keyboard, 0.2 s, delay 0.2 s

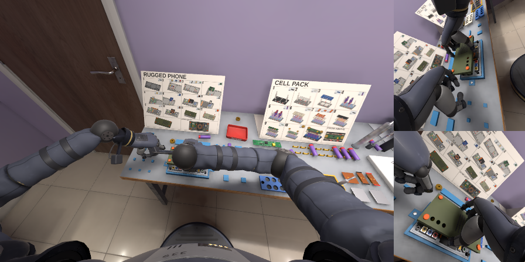R -36 537 309, 0 100 2, 12 -2 99, 54, tips 15 0 125, 15 93 126, 6 45 63, -10 42 56, -22 42 51. L -186 527 308, 0 100 0, -92 0 -39, 7, tips 17 -31 106, 18 -63 107, 6 -43 74, -10 -40 66, -21 -39 59. Base. Head 0 50. Camera 1379, 0 76 65, 100 0 0

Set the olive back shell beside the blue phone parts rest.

R> d4 f7 w37 x15
